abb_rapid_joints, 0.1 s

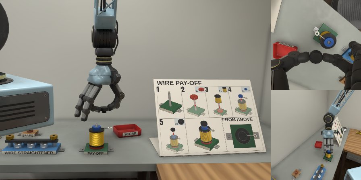R joints 7 34 32 127 -40 28 -112, 540 176 146, 1 0 -100, -98 20 -1, 28, tips 0 -27 157, 30 95 177, 0 25 160, -30 95 176. Torso joints 581. Base. Camera -61 -549 389, 72 67 -17, 69 -73 3
MoveAbsJ [6.8,34.4,31.8,126.9,-40.2,28.0,-111.5], vmax, fine, tool0;
g_MoveTo 28.2;
Set_thumb [0.0,-26.7,157.4];
Set_index [30.3,94.8,176.6];
Set_middle [0.0,24.8,159.6];
Set_ring [-30.3,94.7,176.3];
Set_torso [581.2];
Set_base [0.0,0.0,0.0];

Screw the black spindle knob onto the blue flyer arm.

MoveAbsJ [8.8,33.1,34.9,131.4,-43.0,27.3,-118.7], vmax, fine, tool0;
g_MoveTo 13.5;
Set_thumb [0.0,-22.6,156.2];
Set_index [30.3,94.7,176.7];
Set_middle [0.0,18.0,157.1];
Set_ring [-30.3,94.6,176.4];
